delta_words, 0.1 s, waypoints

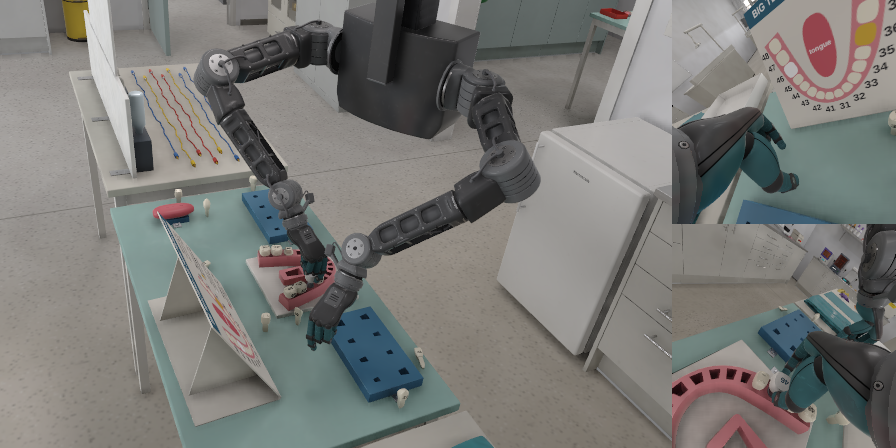R 30 1001 1267, 0 100 0, 67 0 -74, 14, tips 15 27 124, 15 67 125, 7 45 63, -10 42 56. L 60 987 1022, 0 100 0, 57 0 82, 27, tips 15 -18 124, 15 -76 125, 6 -43 74, -10 -40 66. Base. Camera 1082, 5 55 83, 100 -9 0

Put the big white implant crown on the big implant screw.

R left 1 down 7 away 1 cw 1 close 14t501510497i502489497r500500500 L up 1 open 1t500500500m500500500r500499499
